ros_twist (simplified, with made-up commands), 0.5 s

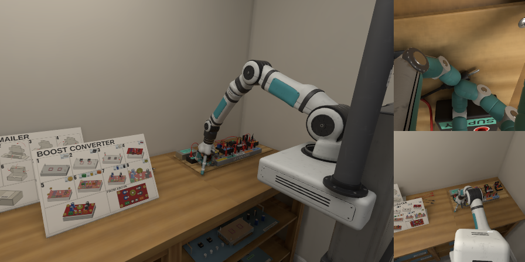R 708 -23 16, 19 4 -98, 85 50 18, 4, tips 0 -12 133, 112 -36 130, 1 2 129, -9 13 132, -113 -36 129. Base. Camera -198 746 570, 76 -59 -28, -61 -79 4

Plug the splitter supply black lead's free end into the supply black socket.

twist: {linear: {x: 0.001, y: 0.001, z: 0.001}, angular: {x: 0.00, y: 0.00, z: 0.00}}
gripper: {position: 0.003}
thumb: {thumb_x: 0.000, thumb_y: 0.004, thumb_z: -0.002}
index: {index_x: -0.004, index_y: 0.001, index_z: 0.002}
middle: {middle_x: -0.002, middle_y: 0.000, middle_z: -0.006}
ring: {ring_x: 0.000, ring_y: -0.002, ring_z: -0.002}
little: {little_x: 0.004, little_y: 0.000, little_z: 0.004}
cmd_vel: {linear: {x: 0.000, y: 0.000}, angular: {z: 0.000}}
